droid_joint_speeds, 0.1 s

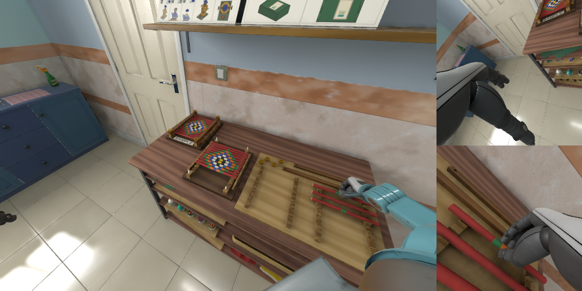R joints -44 48 33 95 22 -38 55, 259 -670 843, 9 -11 -99, 64 -76 14, 7, tips 15 36 123, 24 58 125, 6 59 124. L joints 119 93 -105 142 68 -73 52, 367 336 1105, 0 0 -100, -100 0 0, 96, tips 15 12 123, 21 -106 124, 4 -106 125. Torso joints 368. Base. Head -22 41. Camera 127 -31 1433, 70 -28 -65, -37 -93 0

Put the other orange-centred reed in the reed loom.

[-0.28, 0.00, 0.44, 0.53, 0.11, -0.42, 0.00, 1.00, -0.006, -0.015, 0.010, 0.000, 0.000, 0.000, 0.000, 0.000, 0.000, 0.00, 0.00, 0.00, 0.00, 0.00, 0.00, 0.00, 0.00, 0.000, 0.000, 0.000, 0.000, 0.000, 0.000, 0.000, 0.000, 0.000, 0.000, 0.000, 0.000, 0.00, 0.00, 0.00]
